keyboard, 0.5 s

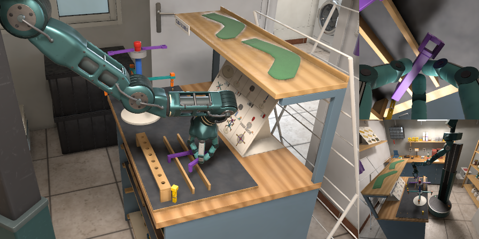R 81 742 1012, -2 100 -1, 76 1 -64, 12, tips 0 -18 153, 11 6 152, -10 6 152. Base. Camera 834, 0 51 86, 100 -1 0

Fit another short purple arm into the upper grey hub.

> a14 w57 i1 q33 l1 x11 index 1 0 0 middle 0 1 1
